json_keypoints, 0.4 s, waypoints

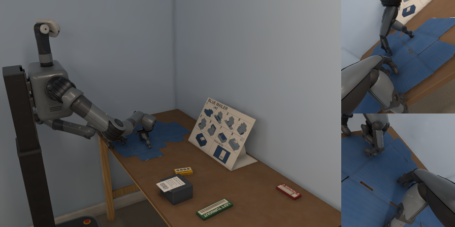R 545 -23 816, 16 3 -99, 2 100 3, 96, tips 16 -15 121, 29 104 124, 6 105 125, -18 107 121. L 380 33 805, 11 2 -99, -99 -5 -11, 30, tips 17 -14 109, 27 -77 109, 6 -44 75, -13 -40 67. Base. Camera -111 -1750 1759, 40 83 -38, 90 -44 -2
{"right": {"points": [524.8, -26.2, 933.9, 543.4, -80.9, 813.8, 545.7, 35.1, 817.4], "thumb": [16.4, -14.6, 120.6], "index": [28.9, 104.0, 123.9], "middle": [5.6, 105.2, 124.7], "ring": [-18.0, 106.9, 121.1]}, "left": {"points": [366.6, 30.4, 924.3, 355.2, 31.7, 802.3, 405.1, 34.5, 808.0], "thumb": [17.4, -13.9, 108.7], "index": [26.8, -77.3, 109.2], "middle": [5.6, -44.0, 74.6], "ring": [-13.1, -40.2, 66.7]}, "base": [0.0, 0.0, 0.000]}

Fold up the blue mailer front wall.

{"right": {"points": [522.9, -29.0, 913.2, 539.5, -82.2, 794.1, 541.0, 25.3, 794.8], "thumb": [20.4, -8.6, 122.5], "index": [27.9, 91.4, 126.8], "middle": [5.6, 101.0, 125.7], "ring": [-18.0, 106.8, 121.1]}, "left": {"points": [378.2, 30.6, 942.9, 374.4, 32.2, 821.6, 409.7, 34.1, 825.8], "thumb": [17.2, -18.0, 107.4], "index": [26.3, -77.4, 109.1], "middle": [5.6, -44.0, 74.7], "ring": [-13.1, -40.2, 66.8]}, "base": [0.1, 0.0, 0.000]}
